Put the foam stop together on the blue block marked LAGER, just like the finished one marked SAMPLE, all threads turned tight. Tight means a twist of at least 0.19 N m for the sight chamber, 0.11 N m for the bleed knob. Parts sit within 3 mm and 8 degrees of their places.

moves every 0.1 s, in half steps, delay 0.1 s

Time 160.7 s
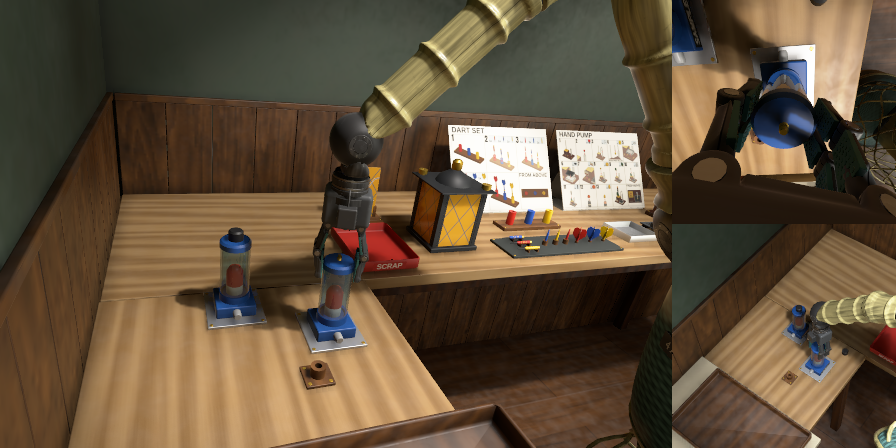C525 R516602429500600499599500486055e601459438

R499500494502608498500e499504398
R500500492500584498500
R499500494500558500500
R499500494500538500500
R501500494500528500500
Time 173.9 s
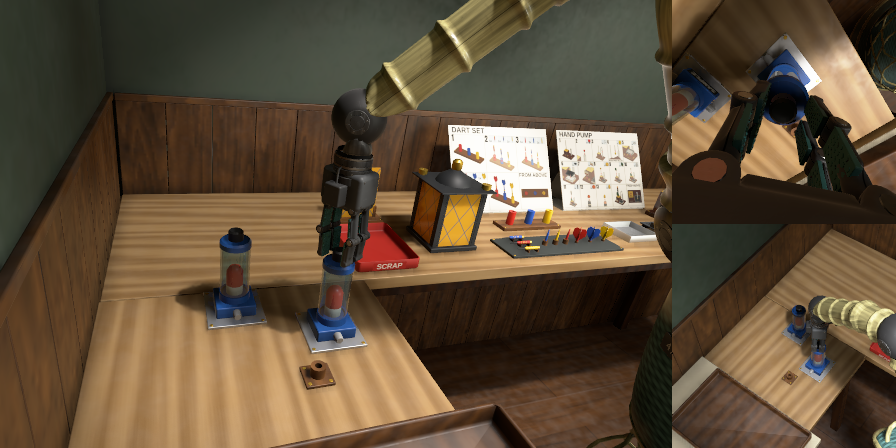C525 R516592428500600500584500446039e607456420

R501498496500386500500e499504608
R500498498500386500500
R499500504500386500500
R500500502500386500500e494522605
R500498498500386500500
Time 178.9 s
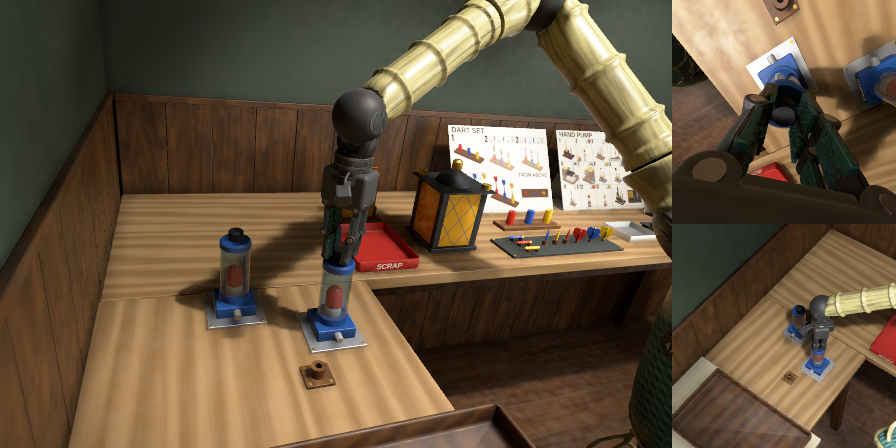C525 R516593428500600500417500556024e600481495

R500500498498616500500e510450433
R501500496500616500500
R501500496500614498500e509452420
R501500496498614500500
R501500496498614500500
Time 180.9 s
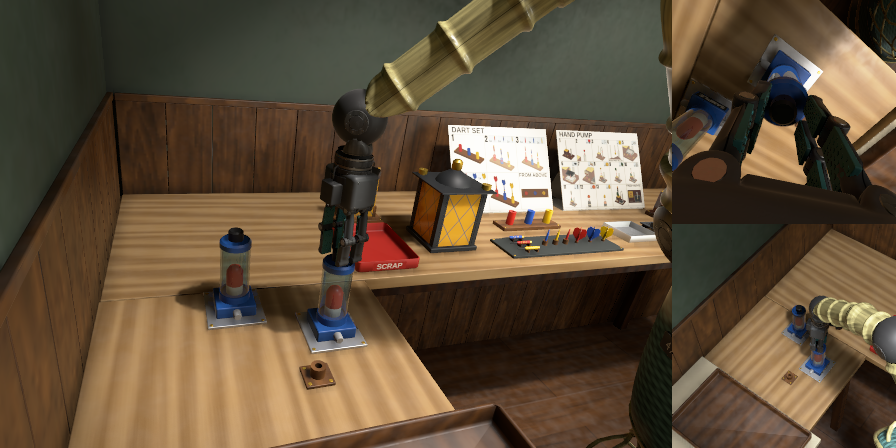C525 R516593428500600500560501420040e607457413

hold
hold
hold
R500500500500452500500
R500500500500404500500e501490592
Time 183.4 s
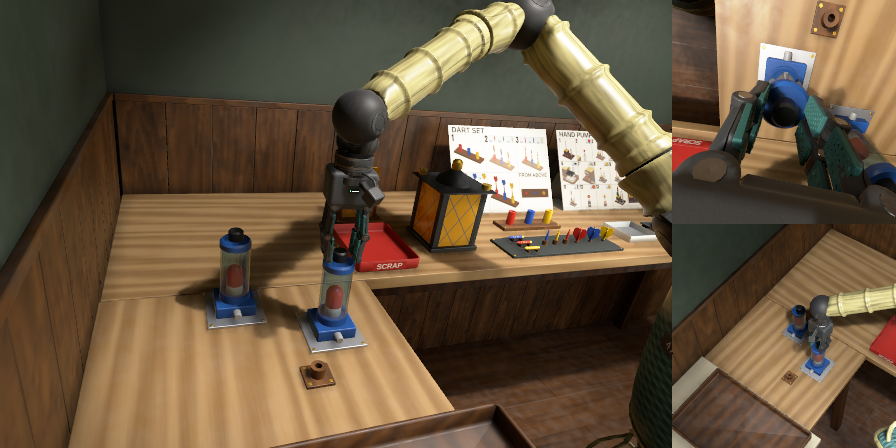C525 R516593428500600500405500470039e598490504

R500500498500394500500
R500500498500396500500e492542527
R500500500500396500500
R500500500500396500500e493538523
R500500500500396502500
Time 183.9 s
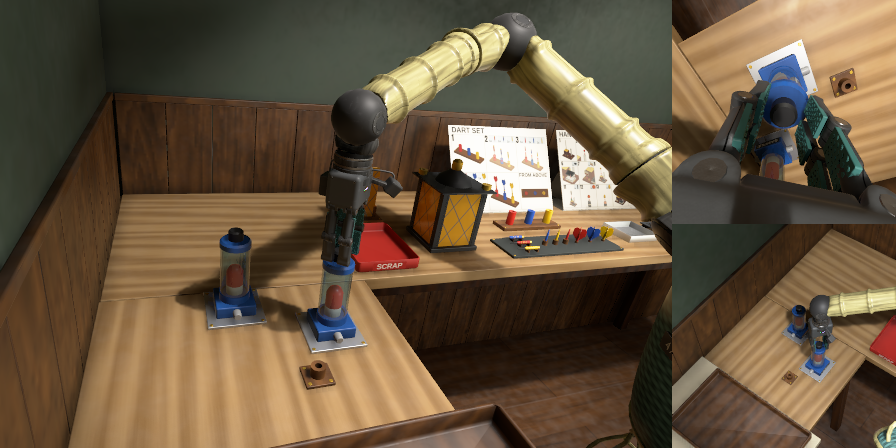C525 R516593428500600500474500403039e596502512

R500500498500396500500e492536519
R500500498500402500500
R500502500500424500500
R500500500500446500500
R502500498500464500500
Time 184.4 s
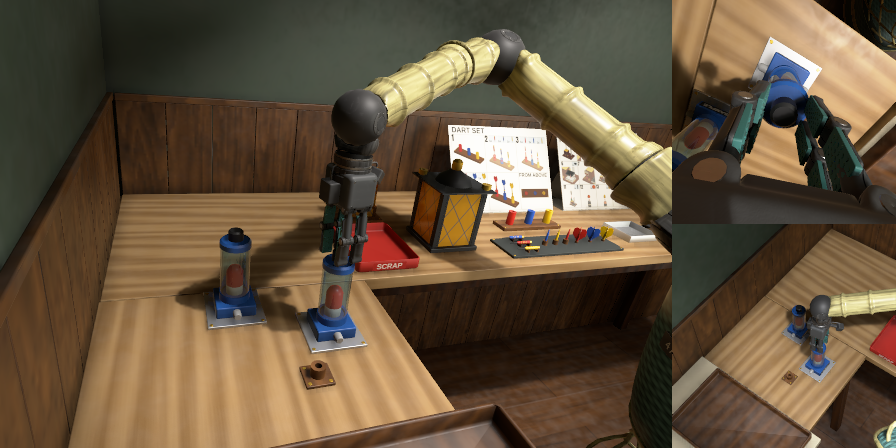C525 R516593429500600500556500417039e594510516

R500500498500480500475e499510506
R500500498500492500500
hold
hold
hold
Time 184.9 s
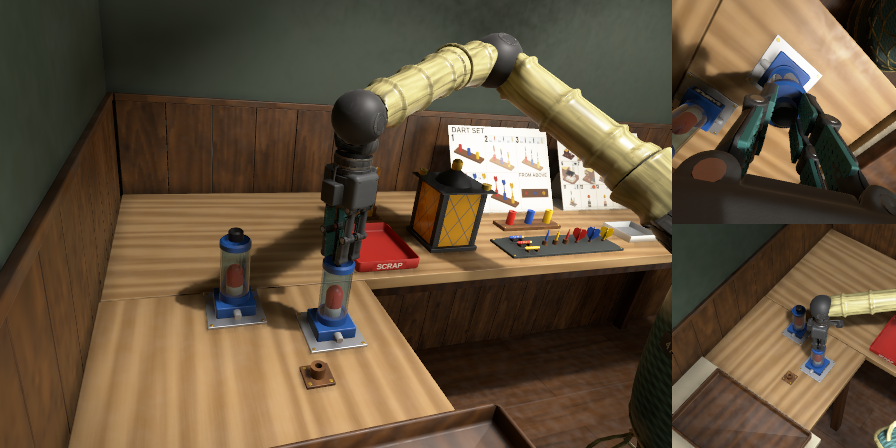C525 R516593428500600500566500425024e594512517

hold
R502500498500544500500
R502500498500588500500e506474489
R500500498500604500500
R500500498500606500500e506468483
R500500498500604500500
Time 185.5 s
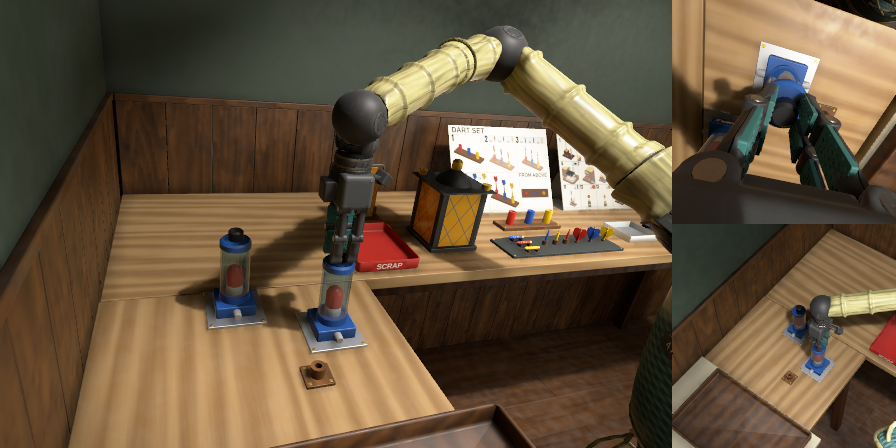C525 R516593428500600500520500402024e595507515

R500500498500604500500e507466479
R500500498500606500500
R500500498498608500500e507462475
R500500498500608500500
R500500498498608500500e508460471
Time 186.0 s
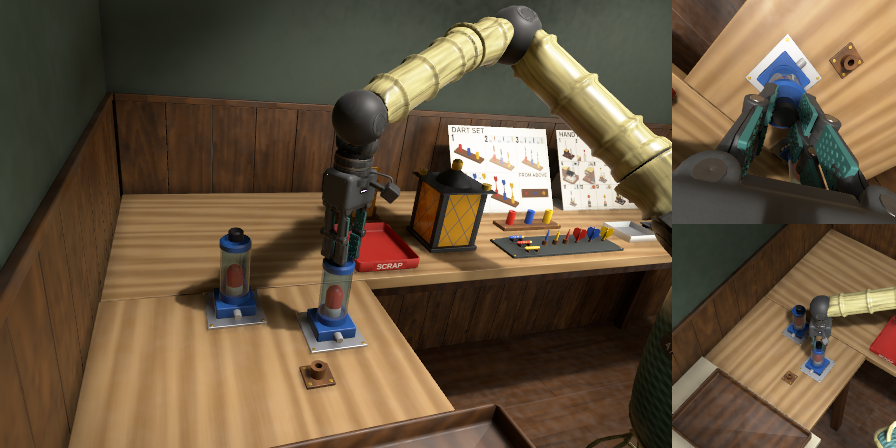C525 R516593428500600500428500430024e597497509

R500498498498608500500
R500498498500610500500e510456463
R500498498500610500500
R500498498500612500500
R500498498500614500500e510448445
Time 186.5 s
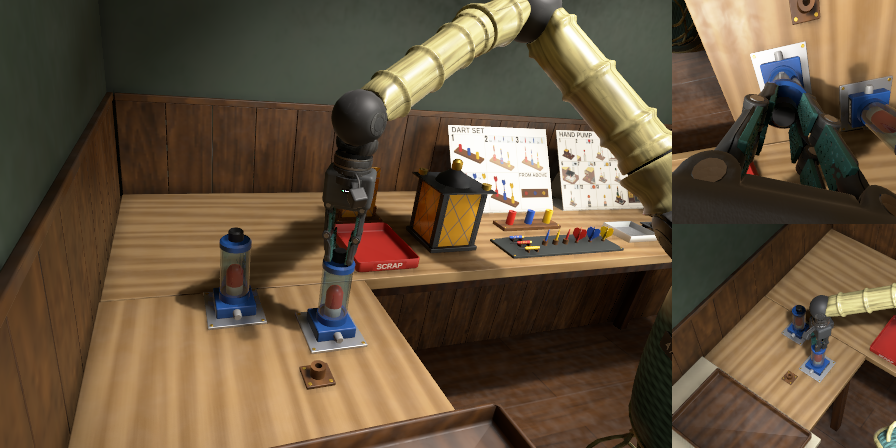C525 R516593429500600500404500527024e599485499

R501498496500614500500
R501498496498614500500
R501500496500614500500e511450429
R501500496500614500500
R501500496498614500500
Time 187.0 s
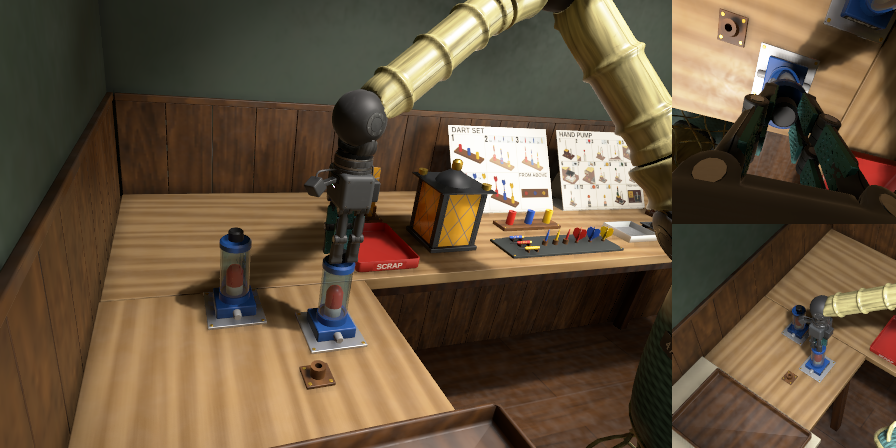C525 R516593429500600500479499598024e602471481

R501500496500614500500e509458412
R501500496500614500500
R501500496498614500500
R501500494498614500500e505472401
R501500494500614500500
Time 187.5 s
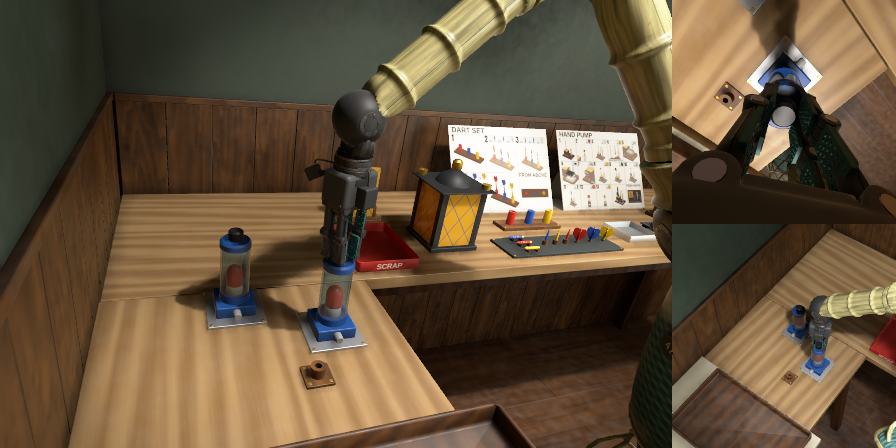C525 R516593429500600500577500564024e605460457

R501500494500614500500e503484398
R501500494500614500500
R501500494498614500500
R499500494500608500500e500502404
R499500494500584500500
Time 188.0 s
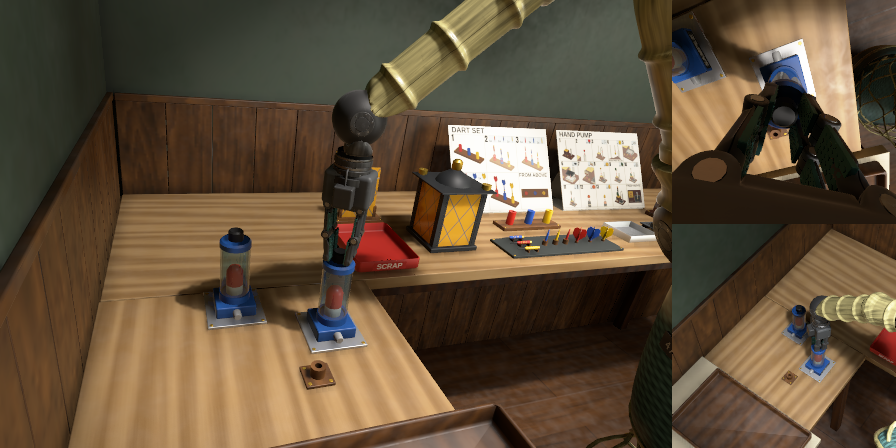C525 R516593429500600500592500461024e606456429

R499500494500558500500
R499500494500536500500
R499500494500522500500
R501500494498512500500
hold
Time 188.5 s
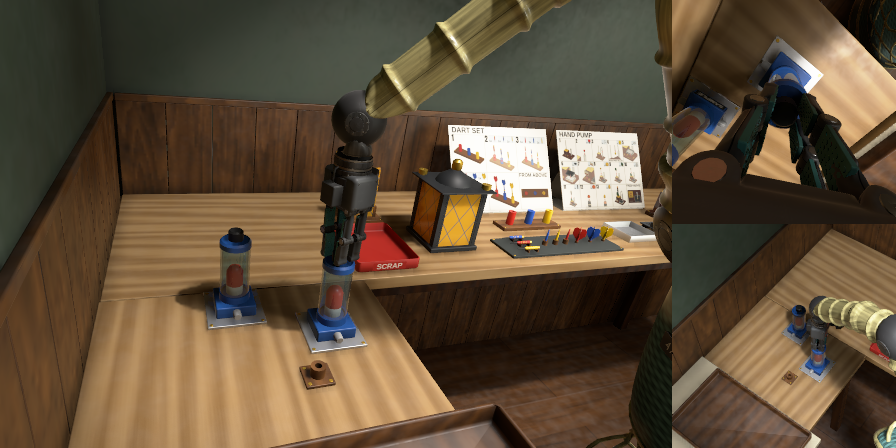C525 R516593429500600501562501421024e606457416

hold
R499500494498502500530
hold
hold
hold
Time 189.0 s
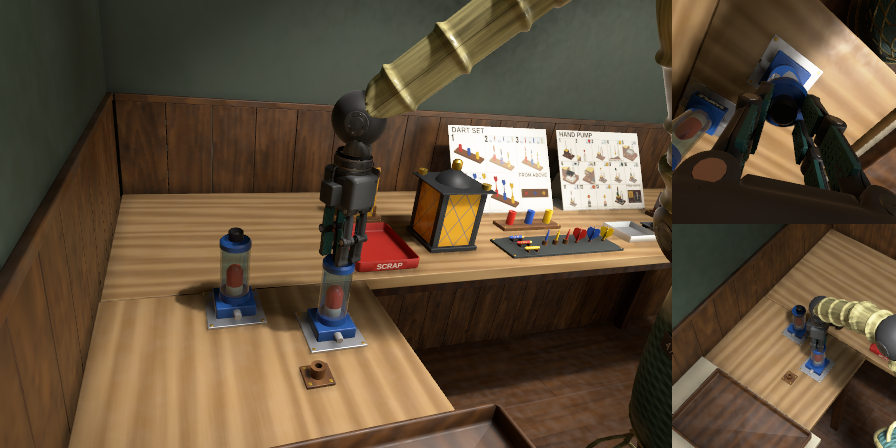C525 R516593428500600500560500420043e606457415

hold
hold
R502496500
R502484500
R500466500
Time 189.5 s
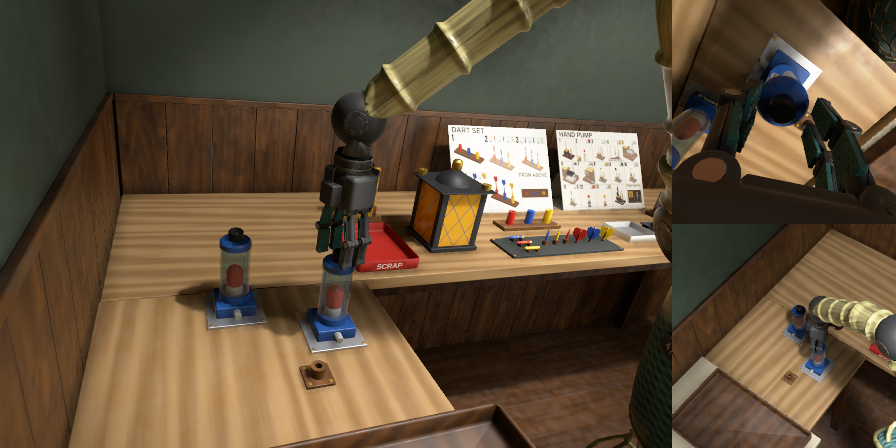C525 R516593428500600500560500420054e606457416

R500442498
R500424498
R502428498
R502444500
R498464500e516490503
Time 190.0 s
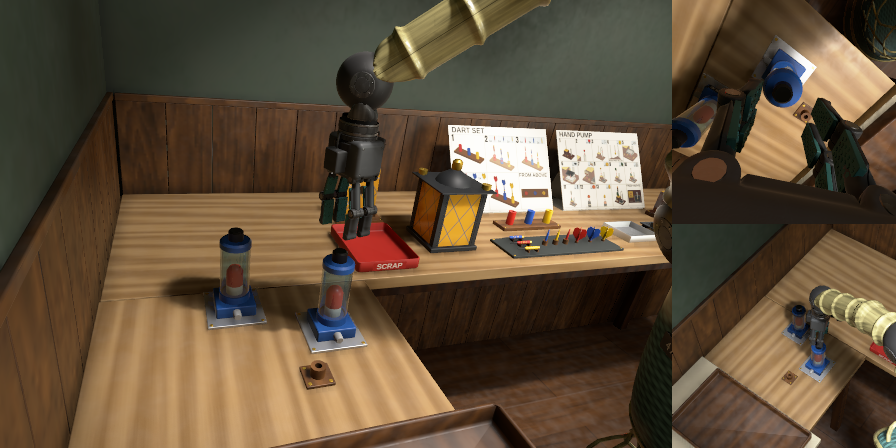C525 R516577428500600500560500420054e615452414

R498478500e509494504
R500490500e504496501
Re502498500
hold
hold
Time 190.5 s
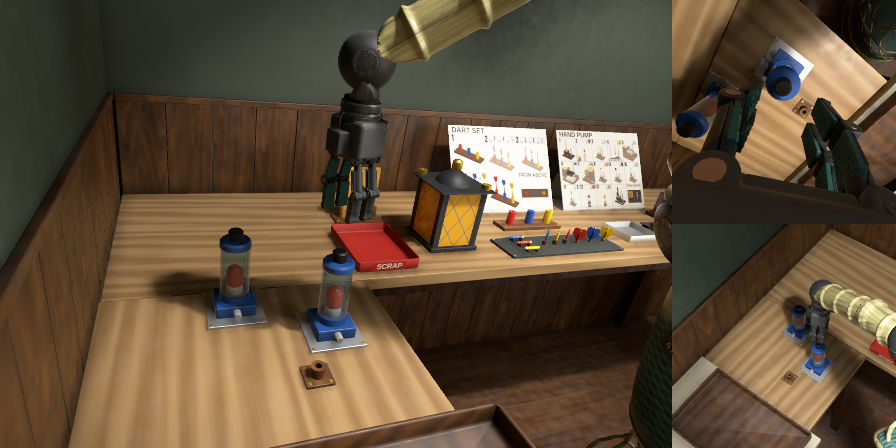C525 R516572428500600500560500420054e617451415

hold
hold
hold
hold
hold
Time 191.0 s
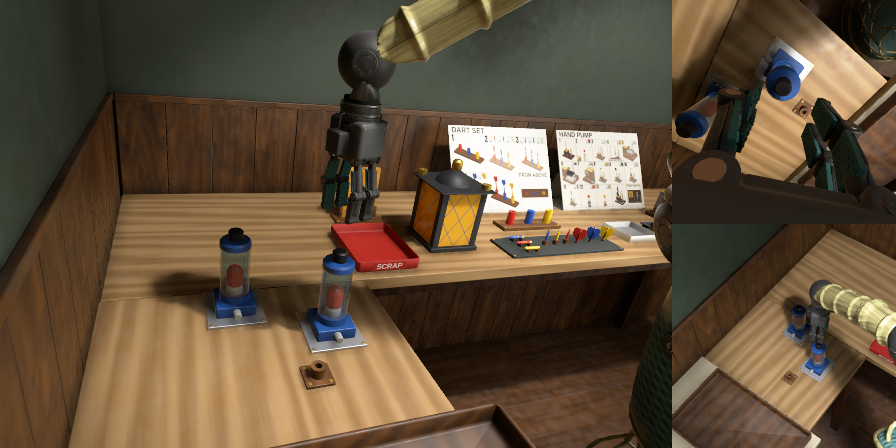C525 R516572428500600500560500420054e617451415

hold
hold
hold
hold
hold
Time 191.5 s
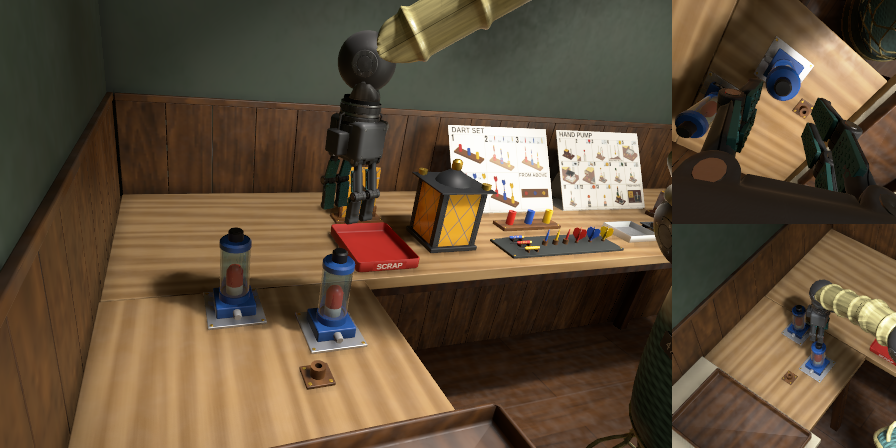C525 R516572428500600500560500420054e617451415

done
